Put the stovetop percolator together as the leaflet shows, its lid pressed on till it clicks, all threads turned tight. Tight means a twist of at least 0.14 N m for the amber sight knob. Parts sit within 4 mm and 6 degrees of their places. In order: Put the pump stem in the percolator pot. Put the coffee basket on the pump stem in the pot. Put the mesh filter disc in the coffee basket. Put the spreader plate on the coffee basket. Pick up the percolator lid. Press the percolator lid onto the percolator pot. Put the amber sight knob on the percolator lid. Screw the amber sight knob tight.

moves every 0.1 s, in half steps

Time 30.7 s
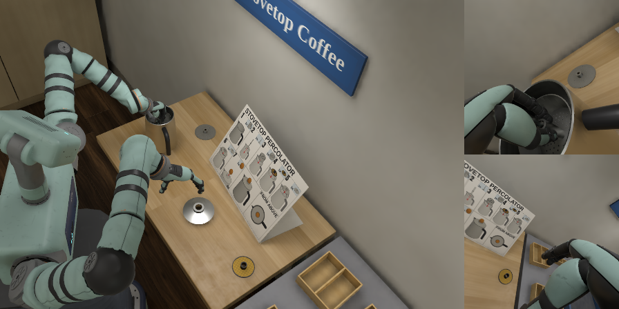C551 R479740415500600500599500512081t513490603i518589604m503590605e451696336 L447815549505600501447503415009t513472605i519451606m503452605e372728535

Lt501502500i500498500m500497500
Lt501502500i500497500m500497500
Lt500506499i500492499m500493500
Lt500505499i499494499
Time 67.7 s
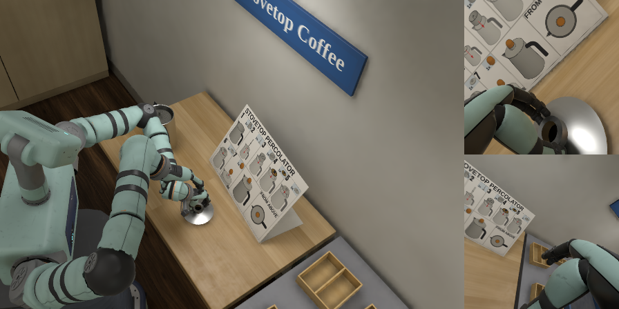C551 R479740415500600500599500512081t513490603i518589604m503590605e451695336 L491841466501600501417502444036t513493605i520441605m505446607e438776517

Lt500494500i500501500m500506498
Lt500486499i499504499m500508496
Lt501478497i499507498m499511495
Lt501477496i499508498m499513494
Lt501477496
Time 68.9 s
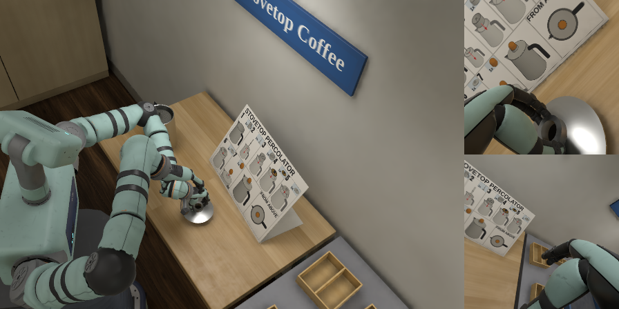C551 R479740415500600500599500512081t513490603i518589604m503590605e451696336 L490837466501600500417500444031t513490605i520445605m505446606e438775517

L497434499t500485498i499504499m500511496
L499420498t500483498i499505499
L499414498t500481497i499506498m499512495e506444508
L499410498t500479496i499507498m499513494
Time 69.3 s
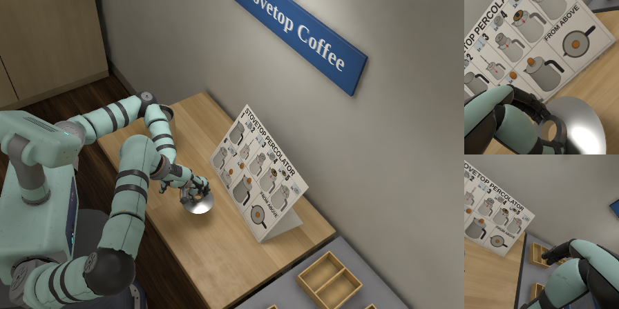C551 R479740415500600500599500512081t513490603i518589604m503590605e451695336 L490820466501600500417501444032t513490605i520445605m505446606e439765519

L499410498
L497410499
L497408499
L498412496
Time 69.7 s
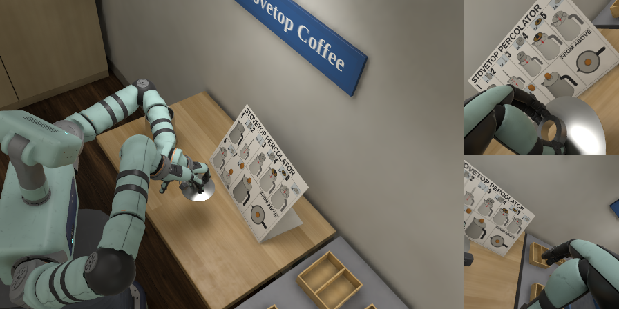C551 R479740415500600500599500512081t513490603i518589604m503590605e451695336 L490801466501600500417501444031t513490605i520445605m505447606e439752520

L499422498
L499438498
L499456498
L499476498
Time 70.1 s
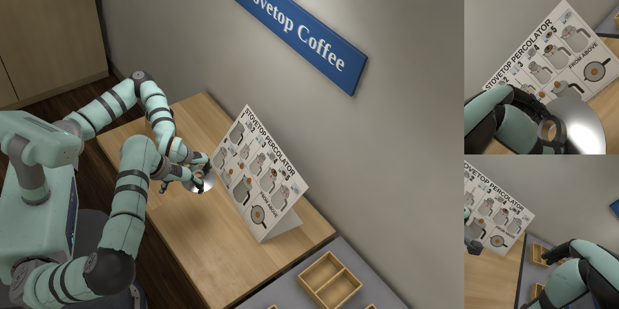C551 R479740415500600500599500512081t513490603i518589604m503590605e451695336 L490789466501600500417500444031t513490605i520445605m505447606e438743520

hold
hold
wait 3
L495498498
hold
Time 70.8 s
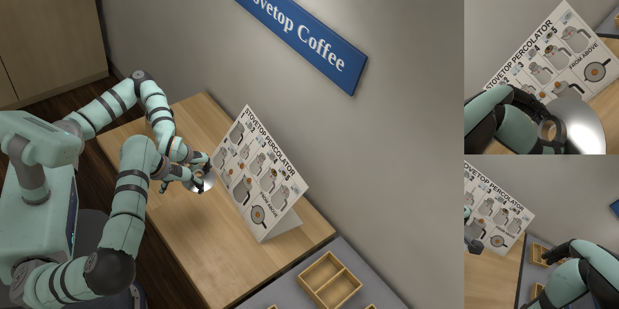C551 R479740415500600500599500512081t513490603i518589604m503590605e451695336 L490789466500600500417500444031t513490605i520445605m505447606e438743520

Lt499479496m500513495
hold
hold
B499502500
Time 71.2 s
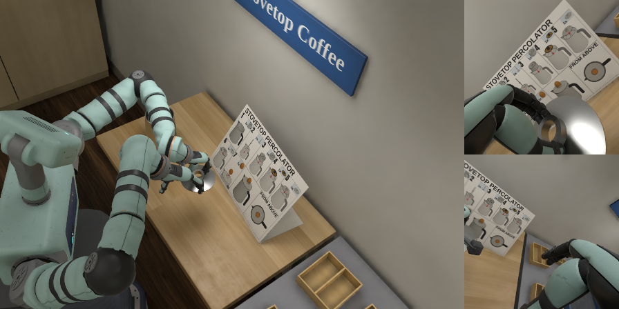C551 R479740415500600500599500512081t513490603i518589604m503590605e451695336 L490789466500600500417500444031t512490604i520445605m506446607e438743520

B497509500
B494519500
L494496507 B491529500
B488538500
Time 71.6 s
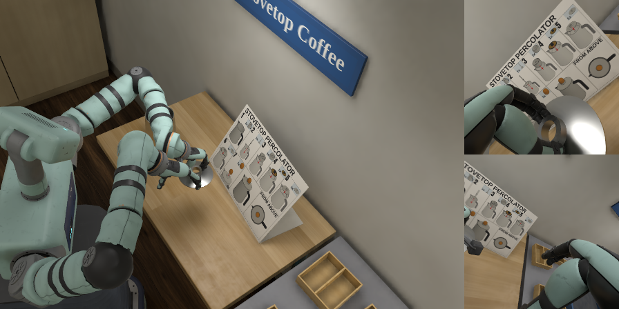C551 R476740420500600501599500512081t513490603i518589604m503590605e448695344 L487789472500600501417501444031t512490604i520445605m506446607e435743528

B486546501
B484553501
B482557500
B481560500
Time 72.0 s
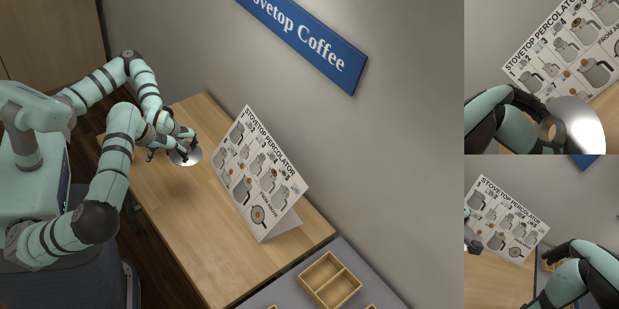C551 R466740444500600500599500512081t513490603i518589604m503590605e438695366 L477789495500600500417500444031t512490604i520445605m506446607e425743549

B481563501
B481563501
B481561501
B482558501
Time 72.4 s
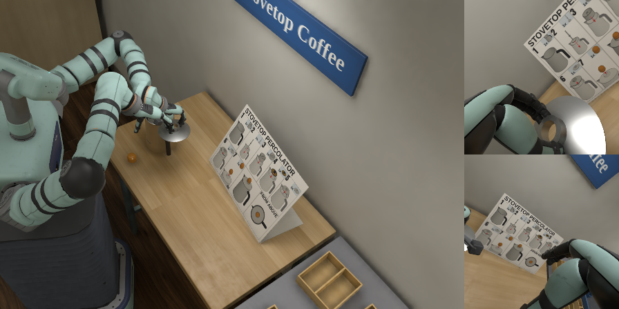C551 R454740471500600500599500513081t513490603i518589604m503590605e426695392 L465789522500600500418500443031t512490604i520445605m506446607e413743576

B483554500
Lt501479496 B485547500
B488539500
B491530500
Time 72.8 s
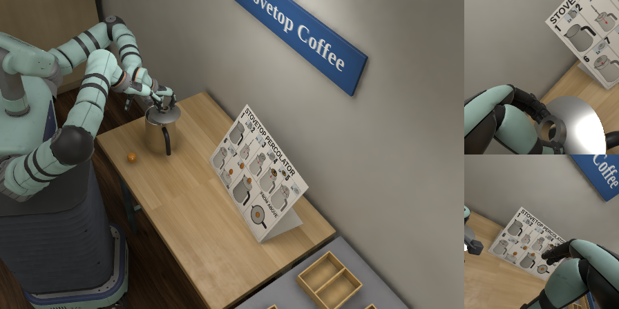C551 R444740492500600500599500513081t513490603i518589604m503590605e417696412 L455789543501600500418500443031t512490604i520445605m506446607e404743596

B494521500
B497512500
hold
hold
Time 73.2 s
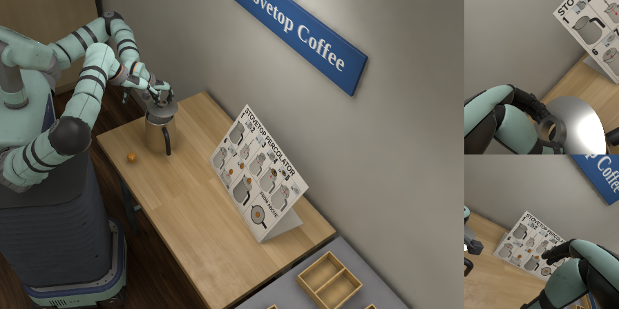C551 R442740497500600500599500513081t513490603i518589604m503590605e415696418 L453789548500600500418500443031t512490604i520445605m506446607e401743602

hold
Lt502479496
hold
hold
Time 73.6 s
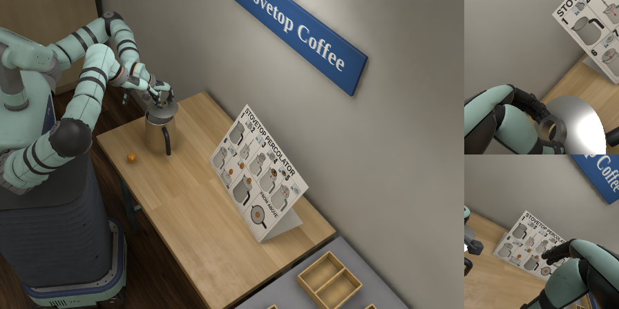C551 R442740497500600500599500513081t513490603i518589604m503590605e415695418 L453789548500600500418500443031t513490604i520445605m506446607e401743602

hold
hold
hold
L489496501
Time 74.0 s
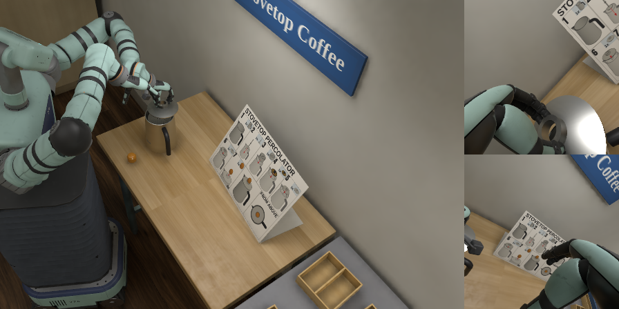C551 R442740497500600500599500513081t513490603i518589604m503590605e415695418 L453789548500600500418500443031t514490604i520445605m506446607e401743602

L480498505
L477506506
L478514505
L486518504
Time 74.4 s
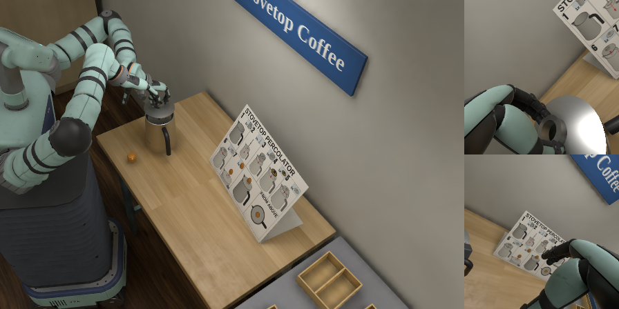C551 R442740497500600500599500513081t513490603i518589604m503590605e415695418 L449791549501600500418500443031t514490604i520445605m506446607e399743604

L492516501
L496508500
hold
L497496497
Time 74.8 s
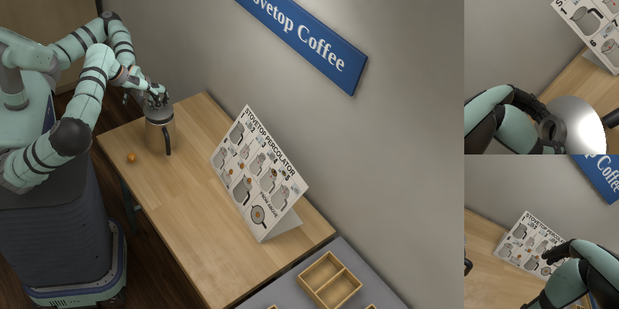C551 R442740497500600500599500513081t513490603i518589604m503590605e415695418 L448794550500600500418500443031t514490604i520445605m506446607e398744605

hold
hold
L500498500506500499500
L501502502511500499500
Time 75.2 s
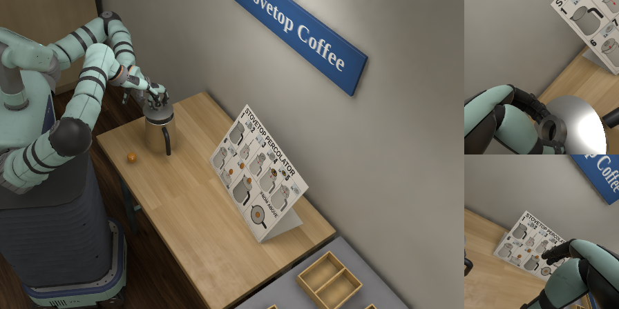C551 R442740497500600500599500513081t513490603i518589604m503590605e415695418 L448794550501600502418502443031t514490604i520445605m506446607e399744604

L500512500
L500522500503500501500
L500522500
L497516499
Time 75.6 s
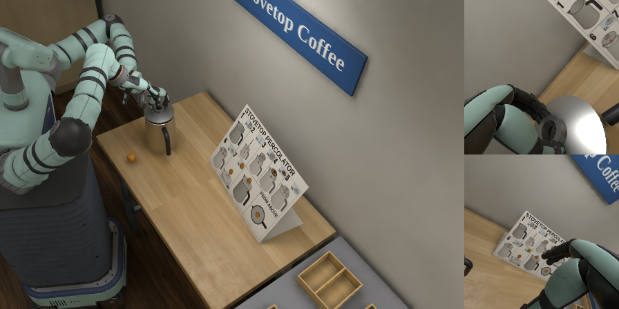C551 R442740497500600500599500513081t513490603i518589604m503590605e415695418 L448799550500600505418503443031t514490604i520445605m506446607e400747603

L497512497
L497508497
L499502498
hold
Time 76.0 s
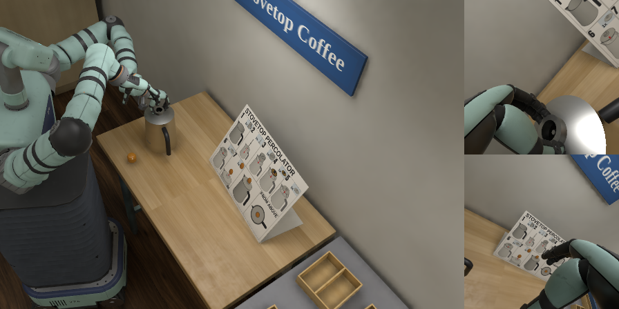C551 R442740497500600500599500513081t513490603i518589604m503590605e415695418 L449801550500600505418503443031t514489604i520444605m506446607e400748603

L497498497
Lt499479496
hold
L497500497
L497502497
L498506496
L499508498
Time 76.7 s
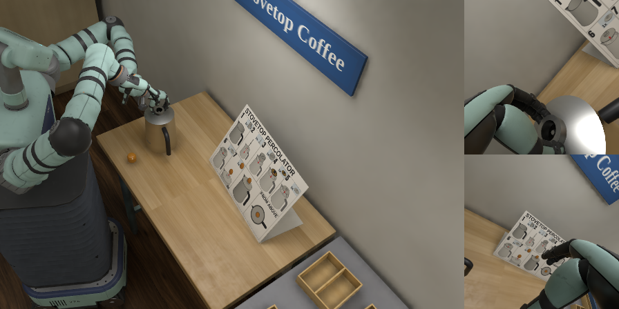C551 R442740497500600500599500513081t513490603i518589604m503590605e415695418 L449801550501600505418504443031t513490604i520445605m506446606e400748603

L497510497
L497512497
L497514499
L497514497
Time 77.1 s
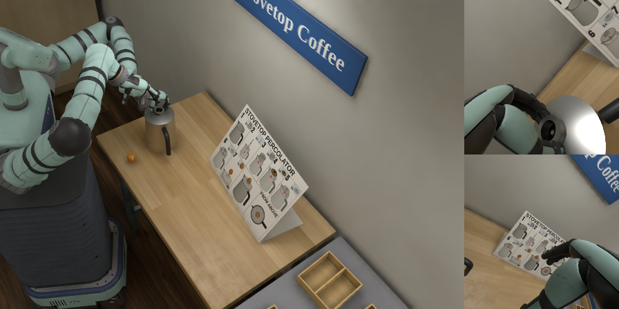C551 R442740497500600500599500513081t513490603i518589604m503590605e415696418 L449802550501600506418504443031t513490604i520445604m506446606e400749603

L497518497
L497520497
hold
hold
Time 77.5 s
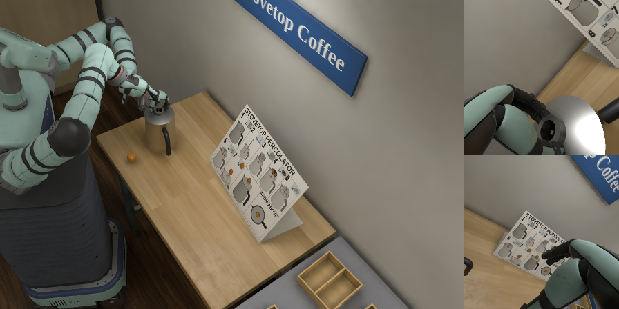C551 R442740497500600500599500513081t513490603i518589604m503590605e415696418 L449802550501600506418504443032t513490604i520445604m506446606e400749603

L497508497
L497496497
L497492497
L497492497
